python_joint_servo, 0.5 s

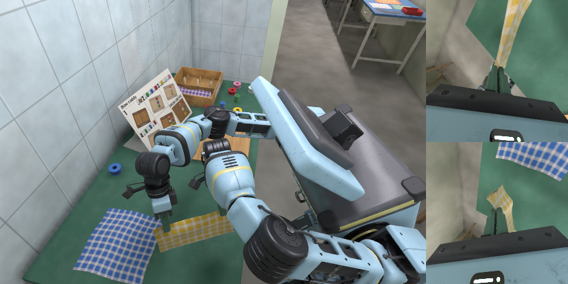R joints 129 9 -87 61 113 -84 44, 593 25 222, -7 38 -92, 14 -91 -38, 2. L joints 145 0 -100 88 118 -104 94, 416 -3 220, -6 37 -93, 15 -91 -38, 2. Torso joints 373. Base. Camera 538 402 912, -14 -72 -68, -99 17 3
right.servo_j([2.257, 0.161, -1.512, 1.058, 1.971, -1.461, 0.768])
right.gripper.move(0.002)
left.servo_j([2.535, -0.004, -1.741, 1.542, 2.052, -1.814, 1.640])
left.gripper.move(0.002)
torso.move(0.373)
base.move(0.000, 0.000, 0.000)

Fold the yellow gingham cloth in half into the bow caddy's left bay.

right.servo_j([2.256, 0.162, -1.512, 1.058, 1.971, -1.461, 0.766])
right.gripper.move(0.000)
left.servo_j([2.535, -0.007, -1.742, 1.538, 2.052, -1.815, 1.639])
left.gripper.move(0.000)
base.move(-0.002, -0.039, -0.036)
